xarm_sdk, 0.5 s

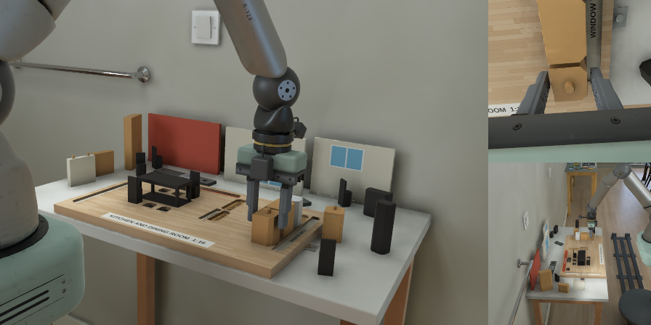R 465 -159 62, -1 0 -100, 0 -100 0, 48. Base. Camera -236 -490 360, 85 46 -25, 49 -87 5
arm.set_servo_cartesian([464.6, -159.2, 61.7, -180.0, 0.5, 0.1])
arm.set_gripper_position(368)
base.move(0.0, 0.0, 0.0)

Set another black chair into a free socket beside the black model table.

arm.set_servo_cartesian([464.3, -161.2, 90.7, -180.0, 0.5, -0.9])
arm.set_gripper_position(355)
